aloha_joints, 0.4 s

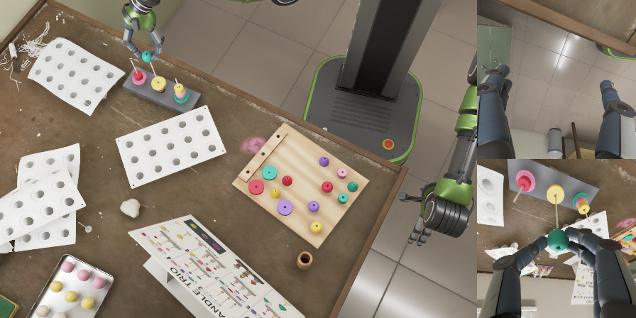R joints 61 15 99 6 -70 -156, 405 -674 218, 35 8 -93, -23 97 0, 24, tips 0 -20 145, 12 21 147, -12 21 146. L joints -5 46 30 4 -116 6, 627 163 94, 0 0 -100, -100 0 0, 126, tips 0 75 145, 12 -74 147, -12 -74 147. Torso joints 691. Camera 1074 -136 1357, -35 -16 -92, -28 96 -6
[-0.093, 0.799, 0.525, 0.067, -2.018, 0.103, 1.00, 0.000, 0.075, 0.145, 0.012, -0.074, 0.147, -0.012, -0.074, 0.147, 1.058, 0.263, 1.734, 0.098, -1.224, -2.723, 0.19, 0.000, -0.020, 0.145, 0.012, 0.021, 0.147, -0.012, 0.021, 0.146, 0.691]

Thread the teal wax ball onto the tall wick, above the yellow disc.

[-0.093, 0.799, 0.525, 0.067, -2.018, 0.102, 1.00, 0.000, 0.075, 0.145, 0.012, -0.074, 0.147, -0.012, -0.074, 0.147, 1.058, 0.241, 1.685, 0.101, -1.153, -2.731, 0.07, 0.000, -0.011, 0.142, 0.012, 0.012, 0.145, -0.012, 0.014, 0.144, 0.691]
